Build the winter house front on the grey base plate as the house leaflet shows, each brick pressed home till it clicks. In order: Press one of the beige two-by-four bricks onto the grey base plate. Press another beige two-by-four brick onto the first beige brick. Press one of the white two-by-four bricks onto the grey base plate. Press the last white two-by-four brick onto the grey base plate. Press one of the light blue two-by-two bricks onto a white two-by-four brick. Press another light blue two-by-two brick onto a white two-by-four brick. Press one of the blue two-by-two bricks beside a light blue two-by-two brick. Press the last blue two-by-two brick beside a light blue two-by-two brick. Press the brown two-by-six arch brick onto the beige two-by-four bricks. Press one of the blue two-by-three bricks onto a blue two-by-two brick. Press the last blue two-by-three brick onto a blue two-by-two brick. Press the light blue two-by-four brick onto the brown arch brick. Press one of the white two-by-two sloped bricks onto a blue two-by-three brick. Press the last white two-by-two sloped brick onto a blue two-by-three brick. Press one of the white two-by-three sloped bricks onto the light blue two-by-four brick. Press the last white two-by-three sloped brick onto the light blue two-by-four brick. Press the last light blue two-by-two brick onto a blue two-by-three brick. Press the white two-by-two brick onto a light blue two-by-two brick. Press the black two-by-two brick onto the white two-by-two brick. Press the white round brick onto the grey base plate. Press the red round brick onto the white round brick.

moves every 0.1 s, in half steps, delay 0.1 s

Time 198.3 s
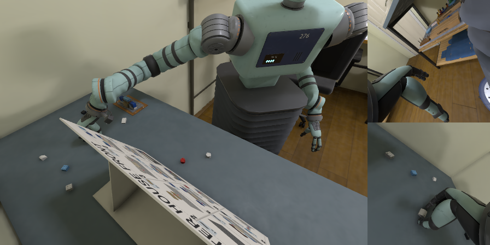C543 R413619358500600500403500474015t513520605i513559605m506537562e462586433 L650680398500600501488499599081t513510603i518411604m503410605e649598484

hold
Rt500504500i500497500
Rt500506500i500495500
R500498502t500506500i500495500
Rt500505500i500495500
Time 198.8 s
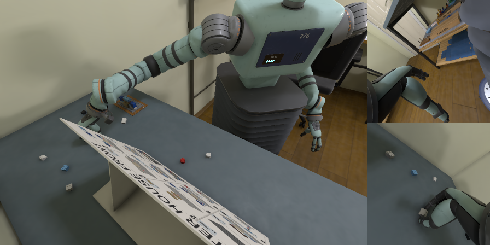C543 R413619358500600500403500474009t513524605i513556606m506537562e462587433 L650680398500600501488499599081t513510603i518411604m503410605e649598484

Rt500505500i500495500
Rt500505500i500494500
Rt500503499i500497499
Rt501507497i501492497m500500499
